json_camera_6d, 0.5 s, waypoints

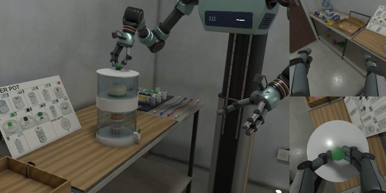R -120 -146 1342, -30 95 3, -70 -25 67, 24, tips 0 -22 144, 12 19 146, -12 19 146. L 264 67 865, -84 54 -8, -25 -25 94, 126, tips 0 75 145, 12 -74 147, -12 -74 147. Base. Camera 597, 5 -96 -27
{"right": {"position": [-0.120, -0.146, 1.342], "rotation": [-0.643, -0.176, -0.745, -0.704, -0.247, 0.666], "gripper": 0.024, "thumb": [0.000, -0.022, 0.144], "index": [0.012, 0.019, 0.146], "middle": [-0.012, 0.019, 0.146]}, "left": {"position": [0.264, 0.067, 0.865], "rotation": [-0.489, -0.802, -0.344, -0.248, -0.250, 0.936], "gripper": 0.126, "thumb": [0.000, 0.075, 0.145], "index": [0.012, -0.074, 0.147], "middle": [-0.012, -0.074, 0.147]}, "base": [0.000, 0.000, 0.000]}

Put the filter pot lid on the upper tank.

{"right": {"position": [-0.120, -0.143, 1.344], "rotation": [-0.643, -0.177, -0.745, -0.704, -0.248, 0.666], "gripper": 0.009, "thumb": [0.000, -0.015, 0.142], "index": [0.012, 0.013, 0.144], "middle": [-0.012, 0.013, 0.144]}, "left": {"position": [0.264, 0.067, 0.865], "rotation": [-0.489, -0.802, -0.342, -0.248, -0.248, 0.936], "gripper": 0.126, "thumb": [0.000, 0.075, 0.145], "index": [0.012, -0.074, 0.147], "middle": [-0.012, -0.074, 0.147]}, "base": [0.000, 0.000, 0.000]}
